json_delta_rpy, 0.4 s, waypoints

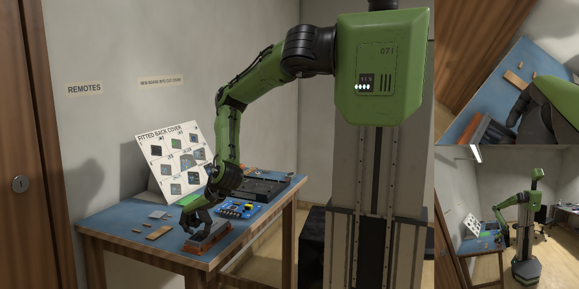R 131 -465 33, 0 0 -100, -1 -100 0, 6, tips 18 32 107, 18 62 108, 6 43 74, -10 41 66. Base. Camera 973 80 534, -85 -47 -22, -48 88 -3

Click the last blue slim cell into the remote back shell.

{"arm": {"position": {"x": 0.4, "y": 0.4, "z": 0.3}, "rotation": {"roll": 0.0, "pitch": -0.1, "yaw": -0.2}, "grip": 0.00, "thumb": {"thumb_x": 0.0, "thumb_y": 4.1, "thumb_z": 0.0}, "index": {"index_x": 1.3, "index_y": -10.3, "index_z": -0.9}, "middle": {"middle_x": -0.2, "middle_y": 0.5, "middle_z": 0.1}, "ring": {"ring_x": 0.0, "ring_y": 0.0, "ring_z": 0.1}}, "base": {"forward": 0.4, "left": 0.0, "turn_left": 0.0}}
